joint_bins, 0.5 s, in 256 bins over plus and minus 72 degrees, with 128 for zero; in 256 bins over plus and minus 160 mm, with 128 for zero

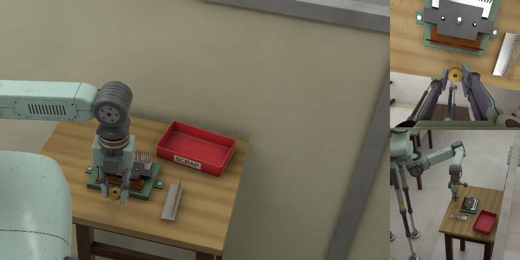R joints -21 102 74 122 71 97 -94, 513 -259 62, 0 0 -100, -18 -98 0, 28. Torso joints 530. Base. Camera -457 -253 1065, 75 -13 -65, -12 -99 7

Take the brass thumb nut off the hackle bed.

128 123 134 132 135 126 134 48 128 128 128 128
